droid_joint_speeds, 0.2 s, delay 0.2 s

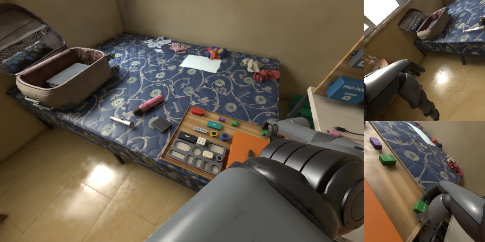R joints -43 60 10 75 72 -18 8, 189 -759 24, -1 0 -100, 76 -65 -1, 27, tips 17 24 124, 25 68 125, 6 68 125, -13 40 67. L joints -20 51 33 136 59 -85 14, 419 439 334, 0 0 -100, -100 0 0, 96, tips 17 13 122, 29 -106 123, 6 -107 125, -18 -107 121. Torso joints 473. Base. Head -38 50. Camera 111 -48 724, 51 -40 -77, -62 -79 0

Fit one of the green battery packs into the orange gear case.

[-0.13, 0.03, 0.10, 0.13, -0.06, -0.04, 0.11, 0.90, 0.006, 0.049, -0.015, -0.005, -0.021, -0.004, 0.000, -0.021, -0.008, 0.000, 0.000, -0.005, 0.00, 0.00, 0.00, 0.00, 0.00, 0.00, -0.01, 0.00, 0.000, 0.000, 0.000, 0.000, 0.000, 0.000, 0.000, 0.000, 0.000, 0.000, 0.000, 0.000, 0.001, 0.000, 0.000, 0.00, 0.00, 0.00]
